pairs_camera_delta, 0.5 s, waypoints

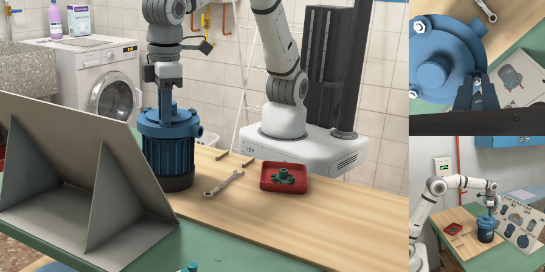R -85 -44 952, -3 94 35, 32 34 -88, 12. Base. Camera 493, 3 -94 -35

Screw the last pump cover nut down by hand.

position x=+0 y=+0 z=+0 rotation rx=-1.8 ry=+61.3 rz=+23.0 grip=-12
